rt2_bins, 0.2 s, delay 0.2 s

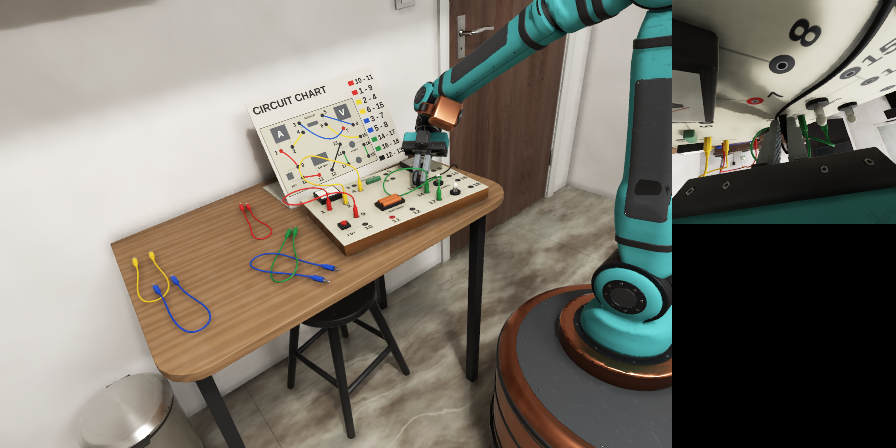R 398 360 814, -64 43 -64, -56 -83 0, 10. Base. Camera -513 671 1298, 85 -8 -52, -18 -97 -15

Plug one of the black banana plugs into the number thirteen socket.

0 128 128 129 128 129 128 197 128 128 128
